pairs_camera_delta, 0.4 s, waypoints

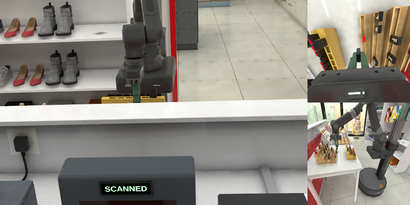R -59 -16 1558, 4 92 39, -10 40 -91, 11. Base. Camera 751, -5 -92 -40

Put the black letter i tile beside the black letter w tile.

position x=+19 y=-77 z=+78 rotation rx=-0.1 ry=-1.2 rz=-0.7 grip=-4
